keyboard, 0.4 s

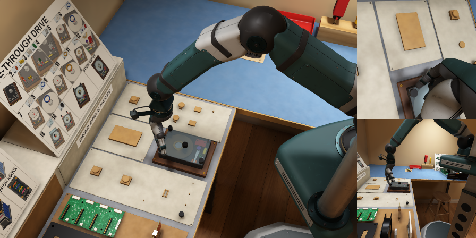R -54 1060 724, 16 80 -58, -20 60 77, 49, tips 15 3 125, 15 91 125, 6 44 74. Base. Camera 1145, 0 79 62, 100 0 0

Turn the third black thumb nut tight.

> d8 f1 w7 q48 x1
